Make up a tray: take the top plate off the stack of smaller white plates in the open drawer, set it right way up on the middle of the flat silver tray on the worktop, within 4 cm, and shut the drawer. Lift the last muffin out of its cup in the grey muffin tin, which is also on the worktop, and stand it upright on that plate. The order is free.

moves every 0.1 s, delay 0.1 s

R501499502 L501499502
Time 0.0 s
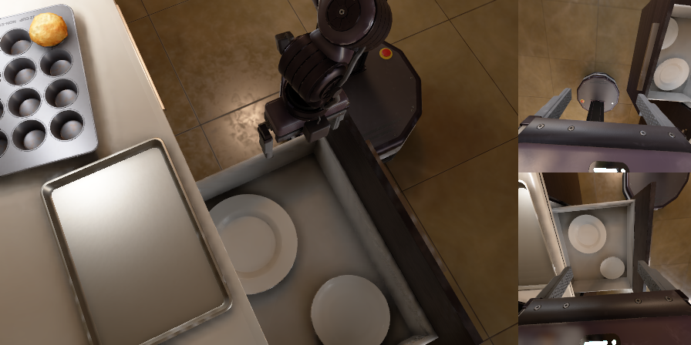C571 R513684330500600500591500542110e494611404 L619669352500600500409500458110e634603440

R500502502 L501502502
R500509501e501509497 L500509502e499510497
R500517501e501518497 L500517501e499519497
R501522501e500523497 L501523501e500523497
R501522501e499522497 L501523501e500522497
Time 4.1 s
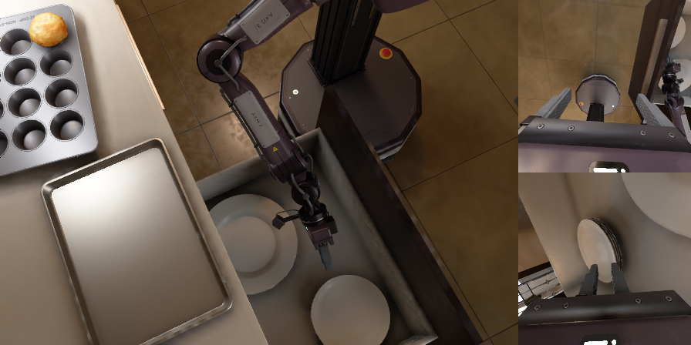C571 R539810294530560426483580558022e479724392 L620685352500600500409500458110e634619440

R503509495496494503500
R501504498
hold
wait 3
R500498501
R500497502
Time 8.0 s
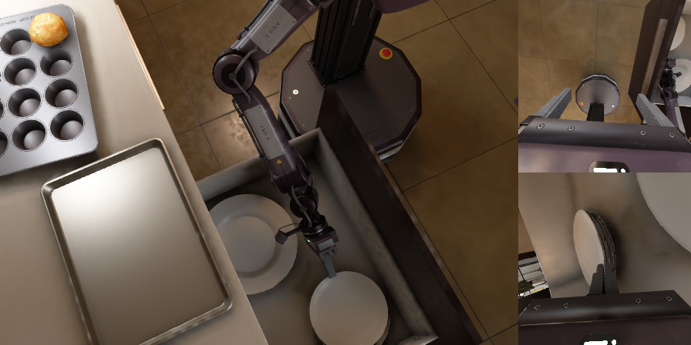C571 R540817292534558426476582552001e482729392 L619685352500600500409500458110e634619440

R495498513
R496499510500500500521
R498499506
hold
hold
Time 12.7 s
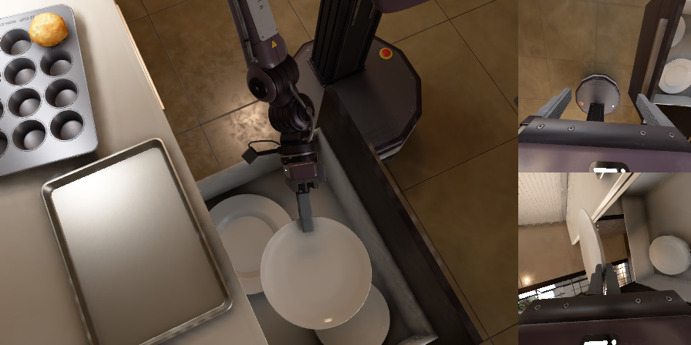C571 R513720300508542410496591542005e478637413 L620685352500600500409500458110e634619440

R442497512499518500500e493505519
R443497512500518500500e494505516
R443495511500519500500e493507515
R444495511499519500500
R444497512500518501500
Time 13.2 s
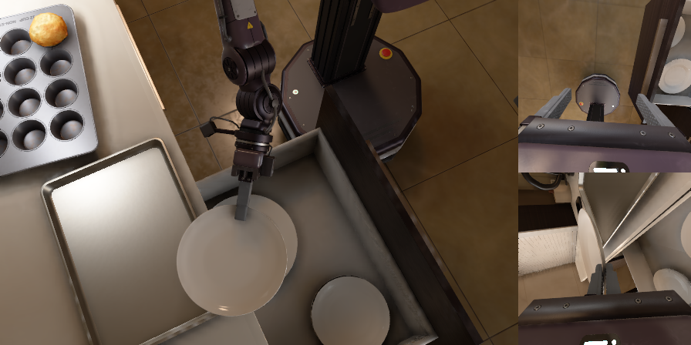C571 R480719305477544413512590542005e475640423 L619685352500600500409500458110e634619440

R445497512500516501500
R450498510500514500500
R455500509500513500500
R464501507500510500500
R472501506500507500500
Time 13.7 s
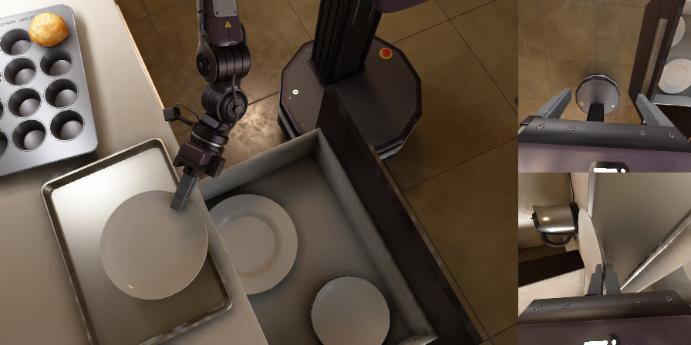C571 R452719310454546424524589539005e475640424 L619685352500600500409500458110e634619440

R482500504500505500500
R490499503500503500500
R496498502
hold
R501497501498500502500
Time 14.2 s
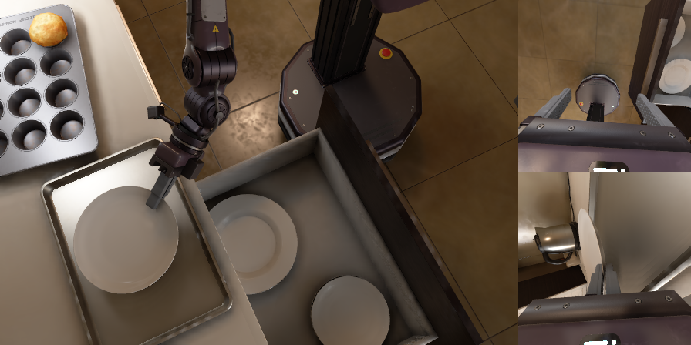C571 R444720311450548428528588539005e474641423 L619685352500600500409500458110e634619440

hold
hold
R500502501500500500500
R499507501501500499500
R499511500501500499500
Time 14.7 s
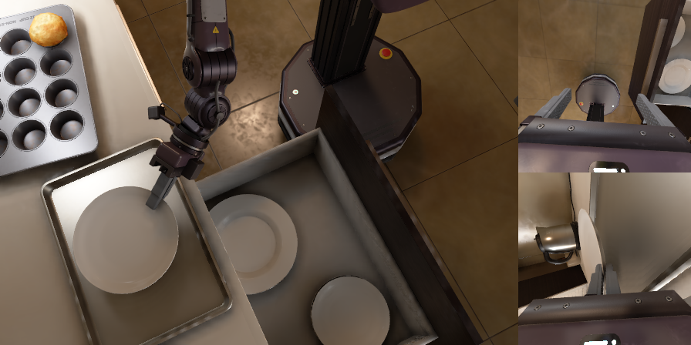C571 R444722311449548428528588539005e474641422 L619685352500600500409500458110e634619440

R499513499501499499500e498504489
R499511500502499499500
R499508501502500499520
R501503501501500499500
hold
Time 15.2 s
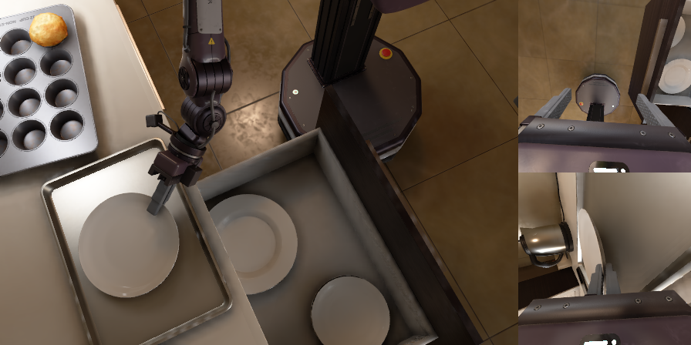C571 R444729310452554431530584544005e473643419 L619685352500600500409500458110e634619440

hold
R500498501
hold
R501500502
R502502503502500499500
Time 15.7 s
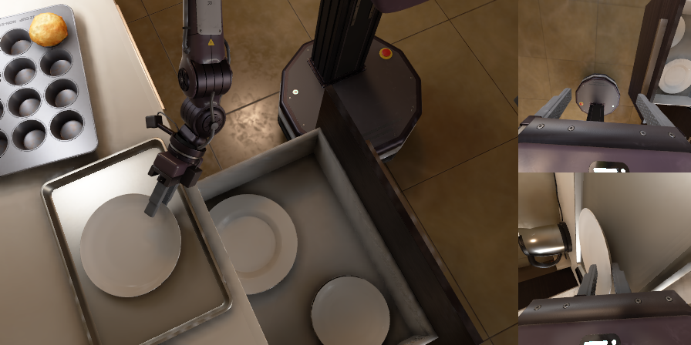C571 R444729310452553430530585544025e473643419 L620685352500600500409500458110e634619440

R504503506504500497500
R505503509504500496500
R507501510503500497500
R508497511502500499500
R508492511
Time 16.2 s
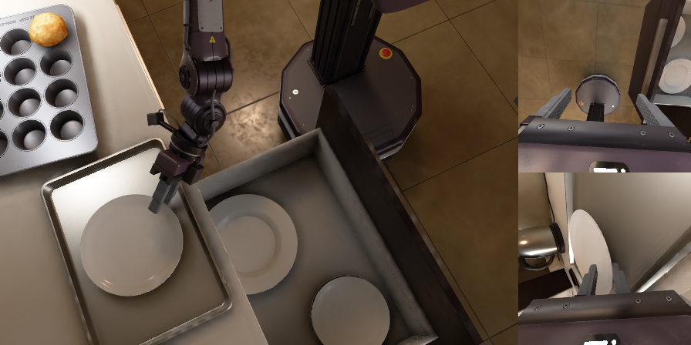C571 R446730313454560434534580549025e474641421 L619685352500600500409500458110e634619440

R507489510
R506489508
R503493505
hold
hold
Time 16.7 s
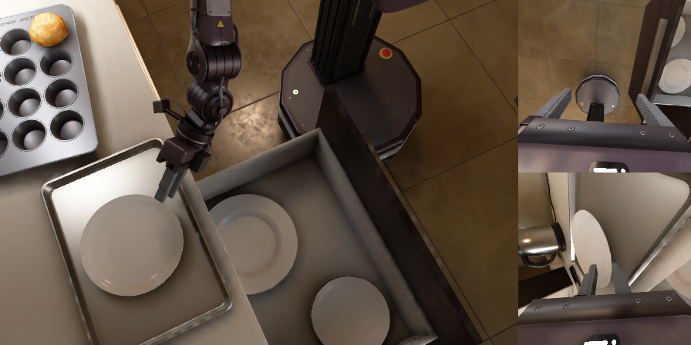C571 R449726317454560434534580549025e476639424 L620685352500600500409500458110e634619440

R498495504501499500540
R496489508503498500540e499501511
R493482513504496501540e497505523
R488478518506494501540e496509531
R482478525508492501540e495514536
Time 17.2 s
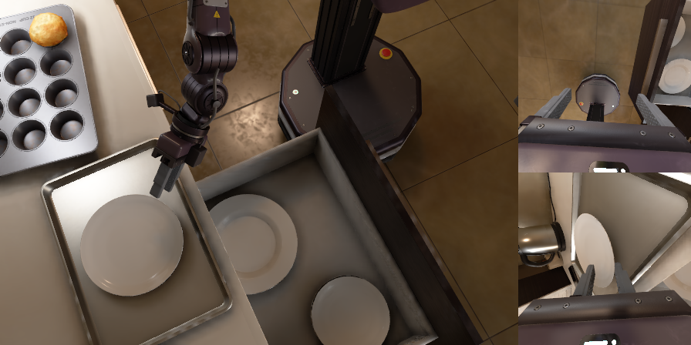C571 R446721321457563435531578555047e475640434 L620685352500600500409500458110e634619440

R476481530510490502540e495518536
R472488534511489502535e496520532
R469493537511489502500e494524528
R467494538511489502500e491530523
R467496540512489502500e491529516
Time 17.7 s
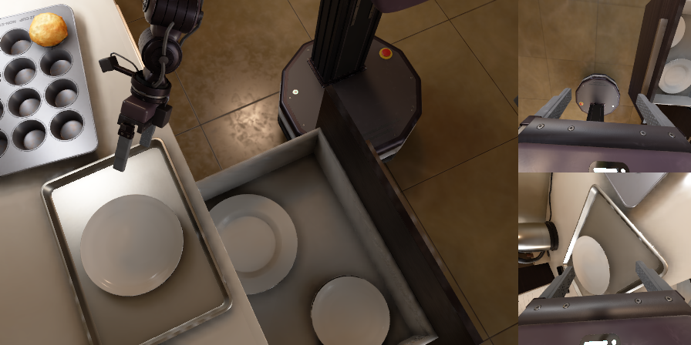C571 R431714338467574441516566574104e472653452 L619685352500600500409500458110e634619440

R468496540512488502500e494521509
R467495539512488502500e497509502
R467495540512489502500e499499496
R467496540512489503500e499496493
R469497542512488503500e496500491
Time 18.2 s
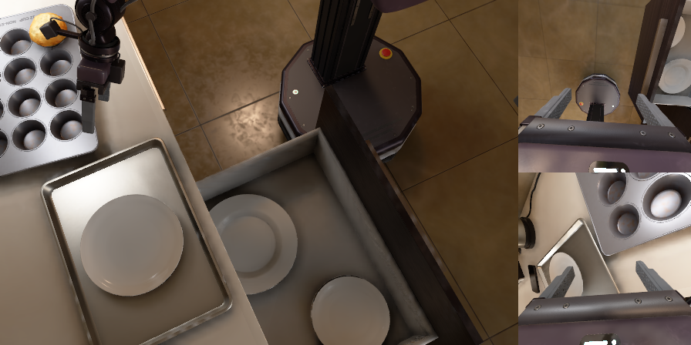C571 R412712360476585453496548588104e471658454 L619685352500600500409500458110e634619439

R471499543512488502500e496498489
R472500545512489502500e499489487
R474501546512489502500
R474501547512488502500
R474501547512488503500
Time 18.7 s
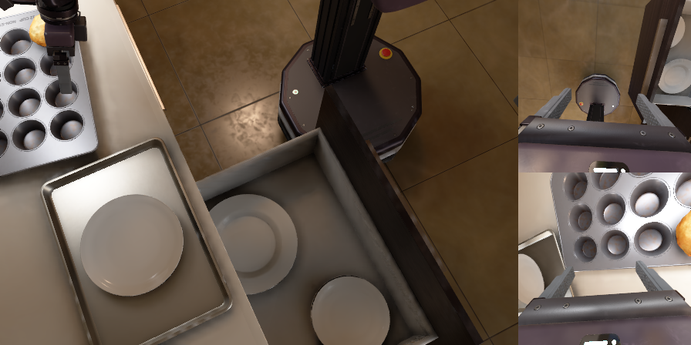C571 R396713384481593468474526593104e471652448 L619685352500600500409500458110e634619439

R474501547512489503500
R474502547511489502500
R476501543511490502500
R480500537510491502500
R486500527507493502500
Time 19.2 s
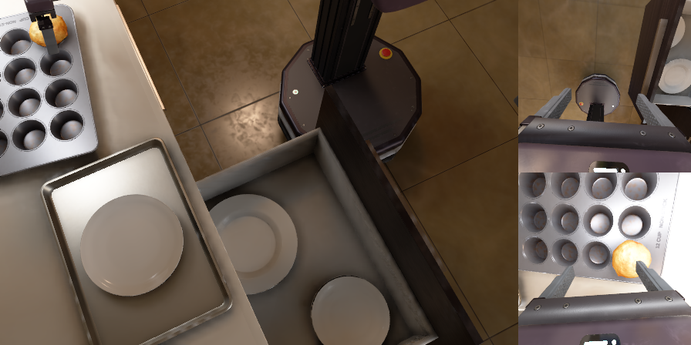C571 R382714408482597485455505589104e469649434 L619685352500600500409500458110e634619439

R491500518504496501500
R496499510502498501500
hold
hold
hold
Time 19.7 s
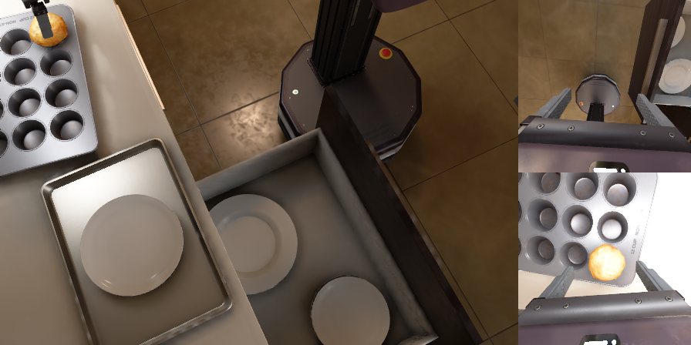C571 R378714414482598489449500586104e469650432 L620685352500600500409500458110e634619439

hold
hold
R502500501
R502501502
hold
hold
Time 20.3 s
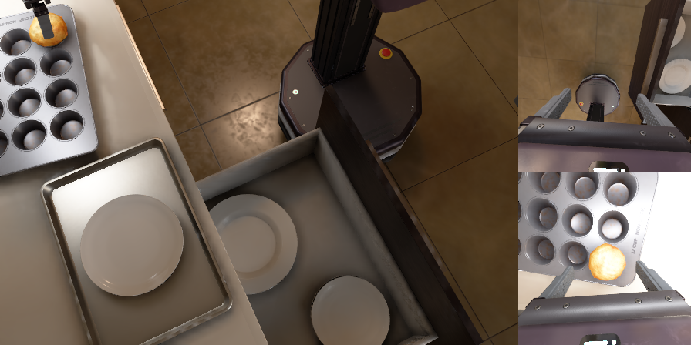C571 R378714414482598490449500586104e469650433 L619685352500600500409500458110e634619439

hold
R500506502
R500512503
R500517502
R500519502
R500519502
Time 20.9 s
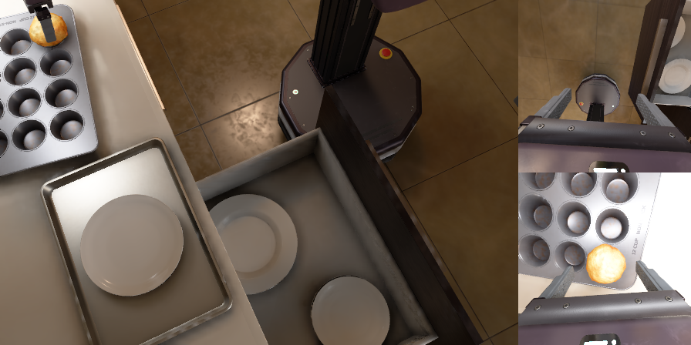C571 R378720414482598489449500586104e468653435 L619685352500600500409500458110e634619439

R500516501
R500513500
R500509501
R500505501
hold
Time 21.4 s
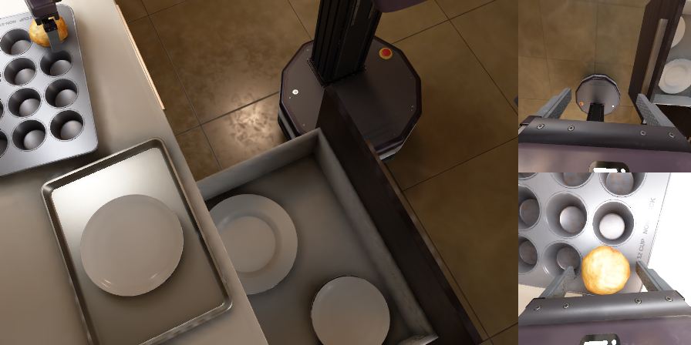C571 R377728414482598490449500586104e466656437 L619685352500600500409500458110e634619439

hold
R501498502500500500462
hold
R501499501
hold
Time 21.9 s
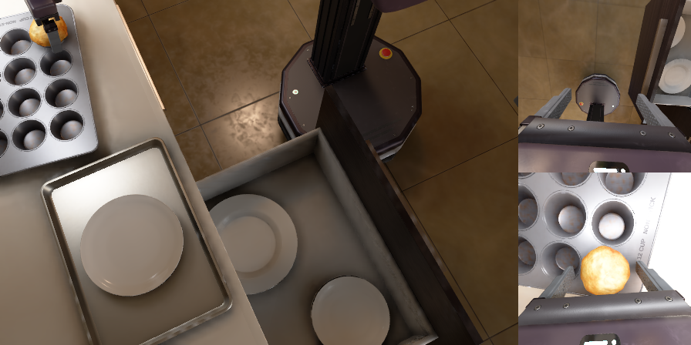C571 R377728415482598490449500586104e466656436 L620685352500600500409500458110e634619439

hold
hold
hold
R501499501500500500497
hold
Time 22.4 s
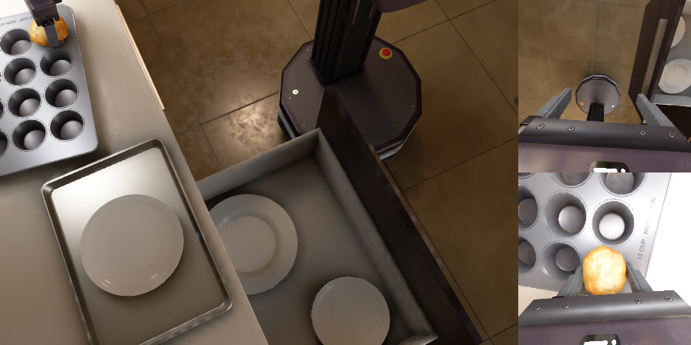C571 R377728414482598490449500586065e466656436 L619685352500600500409500458110e634619439

hold
hold
R501493502
R501486502
R501478501
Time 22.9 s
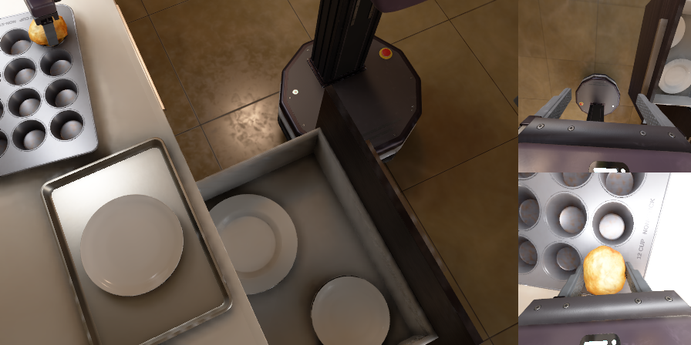C571 R377725414482598490449500586064e467654436 L619685352500600500409500458110e634619439

R502473501
R501476501
R501483502
R501492501
hold
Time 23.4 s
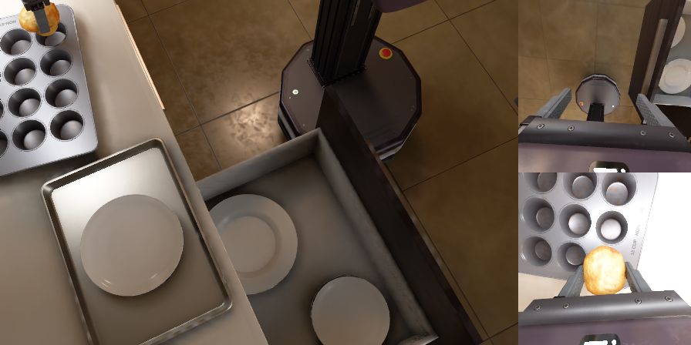C571 R377715414482598490449499586064e468651432 L620685352500600500409500458110e634619439

hold
R501499502
R502499501
R504499495
R507499487499499500500
R513499475500497500500
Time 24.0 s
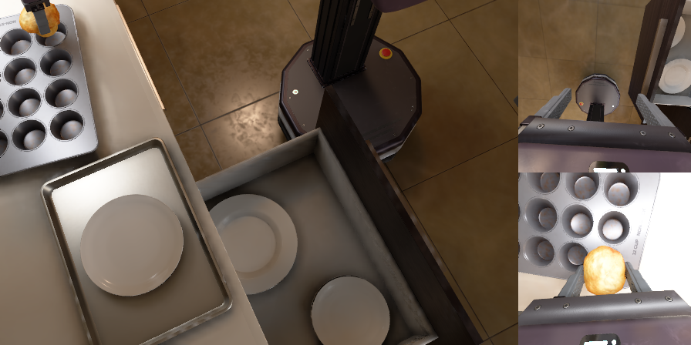C571 R379715411482598489449500586064e469650432 L619685352500600500409500458110e634619439

R519499464500496500500
R522499456500496500500e502497496
R523498453500495500500
R523499451499495500500
R524499451499495500500
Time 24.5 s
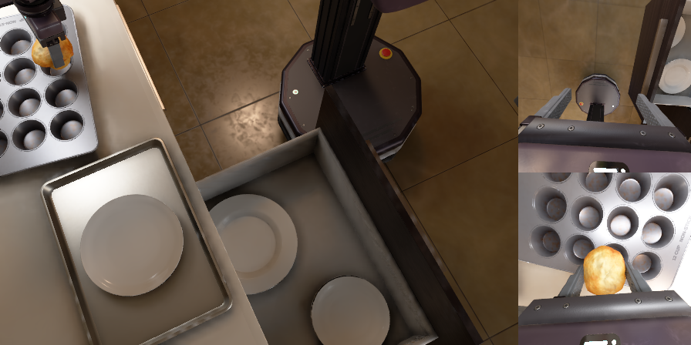C571 R390715387482598488442499581064e471647431 L620685352500600500409500458110e634619440

R524499451500495499500
R524499452500495499500
R523499451499495500500
R523499452499495500500
R524499452500495500500
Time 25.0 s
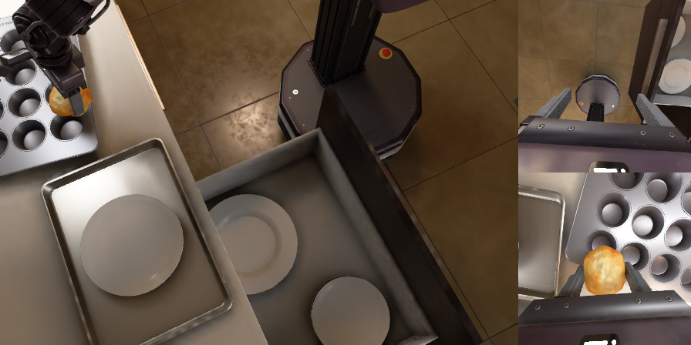C571 R403715359484598487434500575064e471645419 L619685352500600500409500458110e634619440

R524499451500495500500
R524499451499495500500
R523498452499494500500
R523498452499494500500
R523498452499495500500
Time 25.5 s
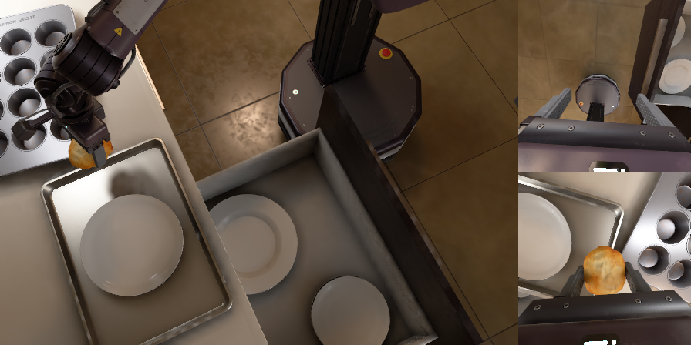C571 R416715331486598485427500568064e475646401 L619685352500600500409500458110e634619440

R523498452499495500500
R523499453500495500500
R522502455500496500500
R520506459499497500500
R517511466499498500500
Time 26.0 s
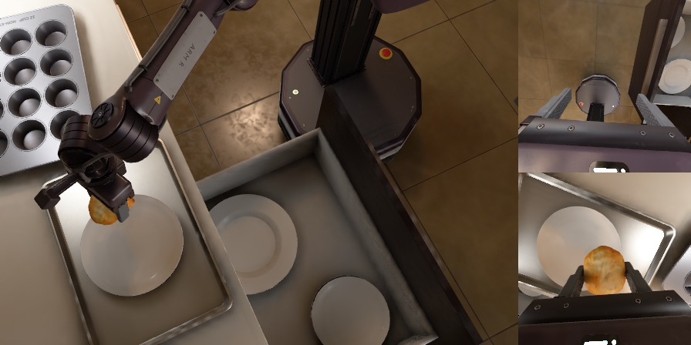C571 R428716305487598484422500562064e486651380 L620685352500600500409500458110e634619440

R513514474
R510514482
R507514488
R504512495
R501509500
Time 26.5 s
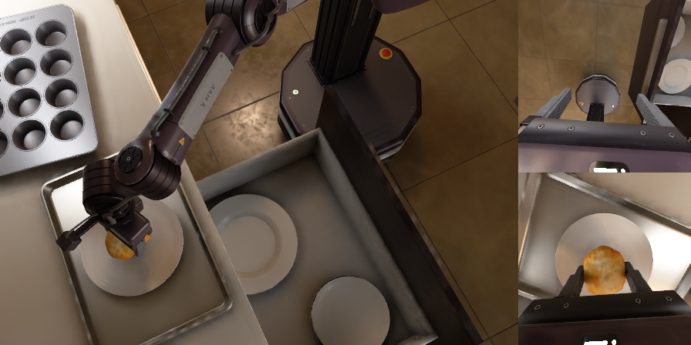C571 R433725295487598484421500562064e490657372 L619685352500600500409500458110e634619440

R501506502
R501504503500500500540
hold
hold
R501499502
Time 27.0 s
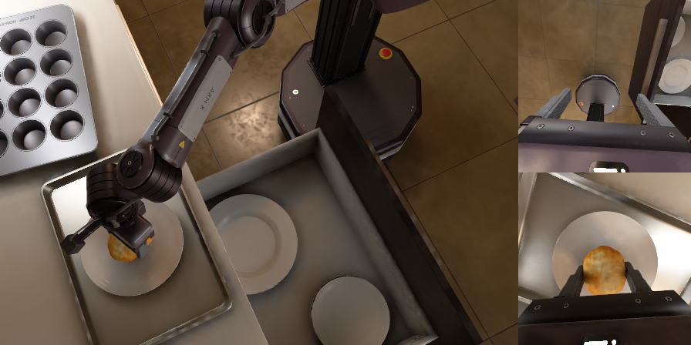C571 R433727295487598484421500562071e489658373 L620685352500600500409500458110e634619440

hold
hold
hold
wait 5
R501498503
hold
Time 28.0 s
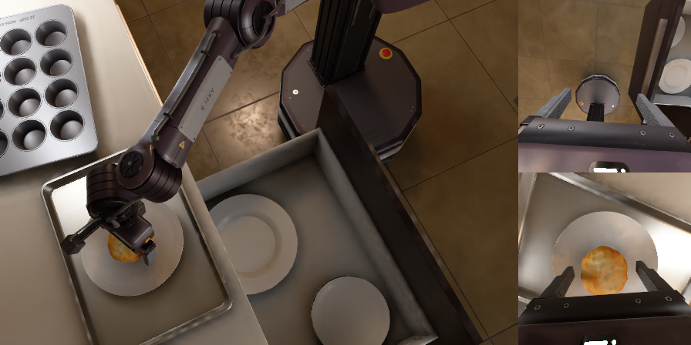C571 R433727295487598484421500561104e489658373 L619685352500600500409500458110e634619440

R501498503
hold
hold
R502493502
R502486503
R503476504
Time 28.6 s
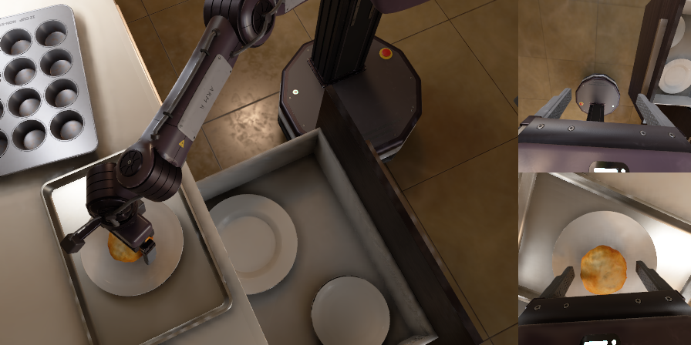C571 R433725295487598484421500561104e490657373 L619685352500600500409500458110e634619440

R507471505
R516472505499501499500
R526478506498502498500e502484509
R538488508498503496500
R549498509498504495460
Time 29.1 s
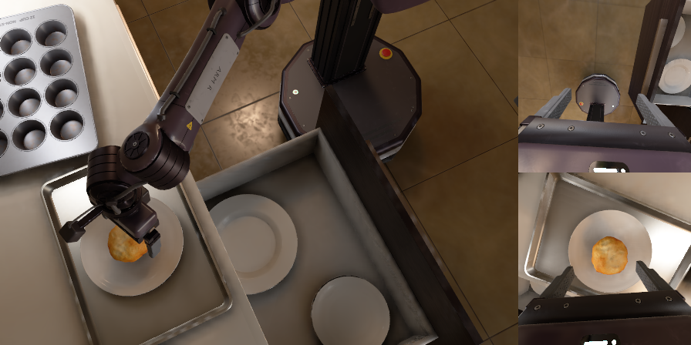C571 R442713297489598482423503563104e490647379 L620685352500600500409500458110e634619440

R554502508497504495460
R556504508497504495460
R556506509497504495500
R556508508497504494460
R556509508498504494460
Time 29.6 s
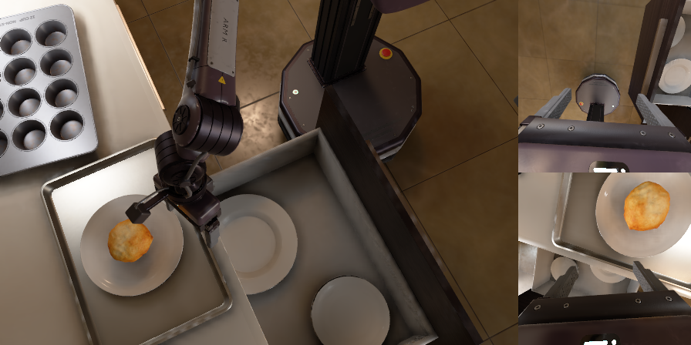C571 R471715301496597477428514569080e479646394 L620685352500600500409500458110e634619440

R555510508498504495460
R555510508497504495460
R555510508497504494460
R554510508497504494470
R554510508497504494500
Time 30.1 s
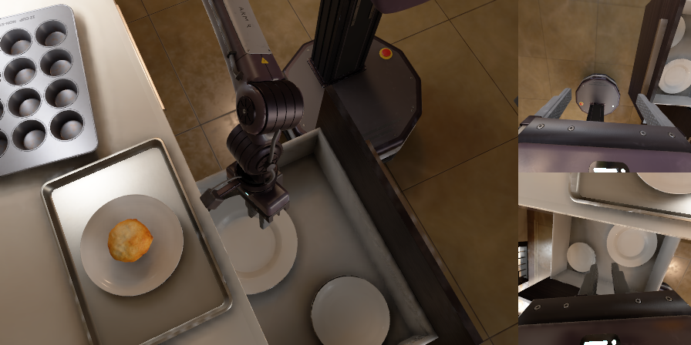C571 R501721305504596472436524573008e475652395 L620685352500600500409500458110e634619440

R555510508497504494500
R554510508497504495500
R554509508497504495500
R554509508497504494500
R554509508497504494500
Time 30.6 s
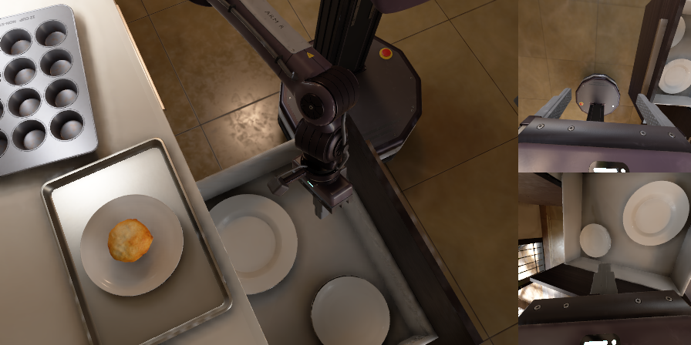C571 R531727309511593466445534576000e478653389 L620685352500600500409500458110e633619440

R554509507497504495500
R554509507497504495500
R554509507497504494500
R554509507497504494500
R553510507497504495500
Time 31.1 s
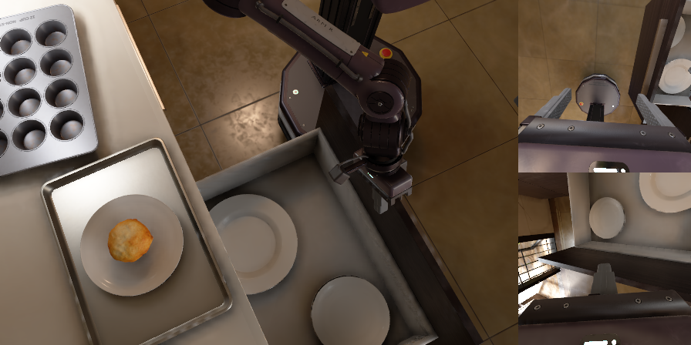C571 R561733312517590460455544578000e492646378 L620685352500600500409500458110e633619440

R550513508497504495500
R546516509497503496500e532505474
R538522509498502497500e528513474
R529528509e524519476
R519532508e520520480
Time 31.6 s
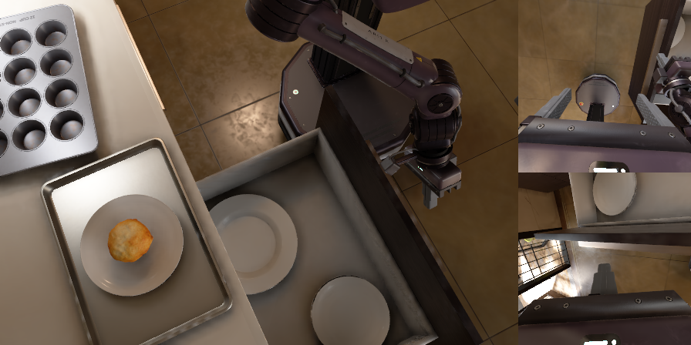C571 R586743317521587455463550578000e509649365 L620685352500600500409500458110e633619440

R511534506e518517484
R504533503e513515487
R499529501
R498521500
R499513500
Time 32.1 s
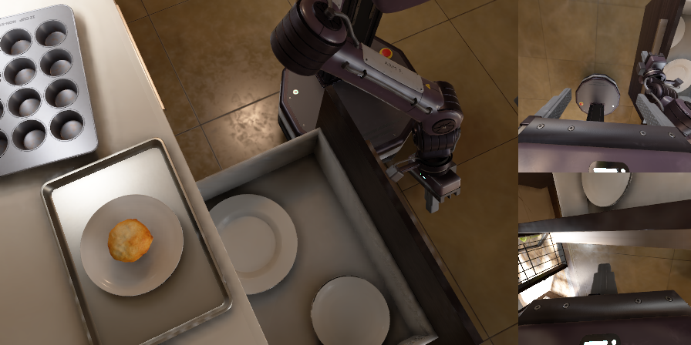C571 R590761319521587455463550578000e515657359 L619685352500600500409500458110e633619440

R499505500
hold
hold
R500499502
hold
R498499500
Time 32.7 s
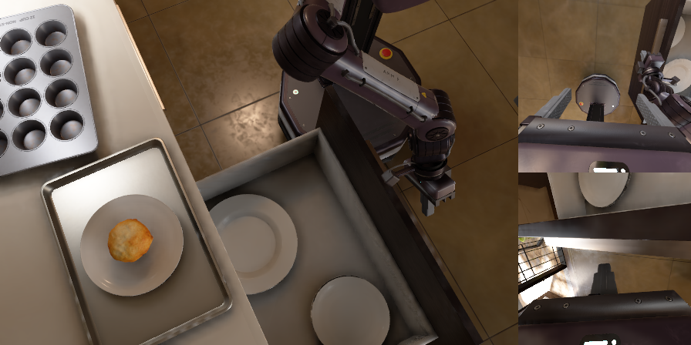C571 R589763318521587455463550578000e515657359 L619685352500600500409500458110e633619440

R495499498
R489499496
R484499494500501500500
R479499491499503500500
R474499488498505500500
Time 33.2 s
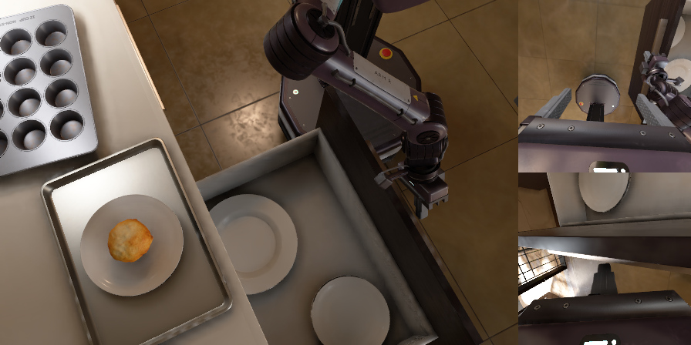C571 R584763316521587455464550579000e509658360 L619685352500600500409500458110e633619440

R463499483497510501500
R456499479496514501500
R452499477495517502500
R451499477495519502500
R453498478496519501500 L502499502
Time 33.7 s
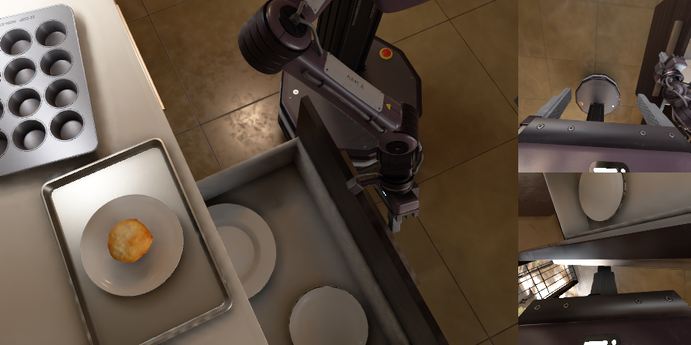C571 R565763306510584447481554582000e499660364 L619685352500600500409500458110e633619440

R455498480496518501500
R454498480495518502500 L501499502
R453498480495519502500
R451498480495519501500
R452498481495518501500
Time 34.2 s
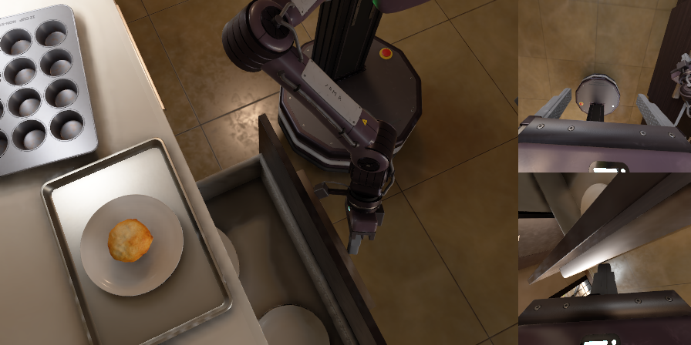C571 R541763294490580440508560579000e494663366 L620685352500600500409500458110e633619440

R451498482495519502500
R451498482496519502500
R451498483496519502500e501510496
R452498483495518502500e502509496
R455499484496516501500
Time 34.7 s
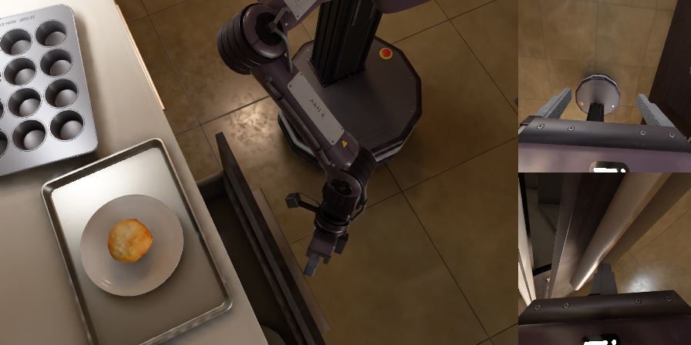C571 R517763283469575441532567567000e493667366 L620685352500600500409500458110e633619440

R459499486497513501500
R466499489498509501500
R473498491499506501500 L501500502
R479498493
R484498495
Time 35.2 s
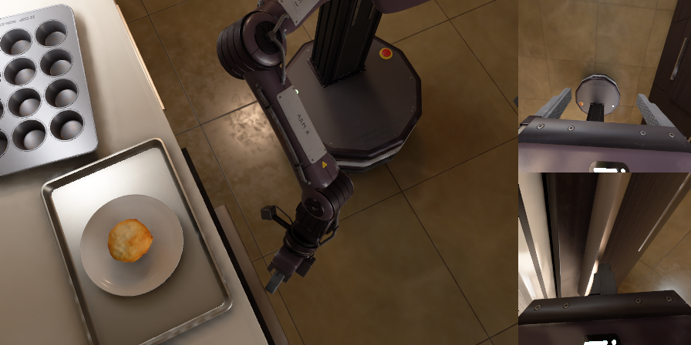C571 R499763275459572445543569558000e493669365 L619685352500600500409500458110e633619440

R489498497
R494498498499500500500
R497498499
R498498499
hold
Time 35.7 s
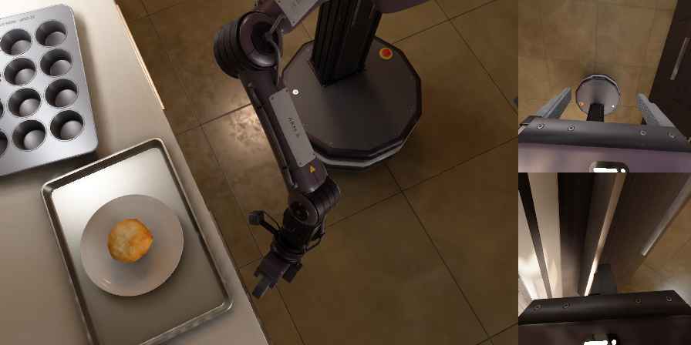C571 R494763273458572444543570558000e492669366 L619685352500600500409500458110e634619440

hold
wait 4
R499499501
hold
hold
hold
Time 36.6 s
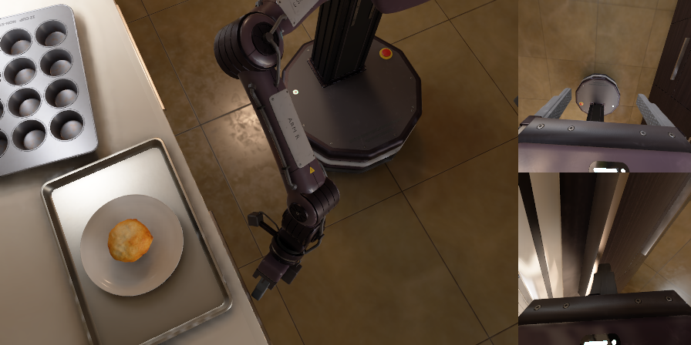C571 R494763273458572444543570558000e492669366 L619685352500600500409500458110e634619440

R505495504500500500540
R511492508500500500540
R518489512500500500540
R523486516500500500540
R525484517500500500540
